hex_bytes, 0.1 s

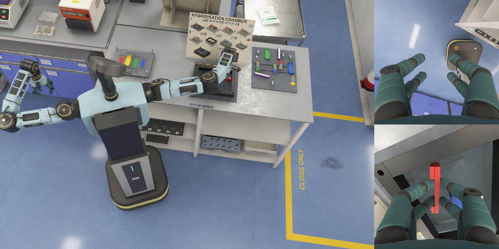R 283 1599 1239, 0 100 0, -44 0 -90, 3, tips 19 -9 131, 19 11 131, -19 10 130, -19 -10 131. L -774 1498 1034, 0 100 0, 96 0 29, 38, tips 19 27 131, 19 -27 131, -19 -27 131, -19 27 131. Base. Camera 1660, 2 88 48, 100 -3 0

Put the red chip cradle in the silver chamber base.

80D806800800800800FFA800800800800800800800800800800800800800800800800800800AB2800800800800800800800800800800800800800800800
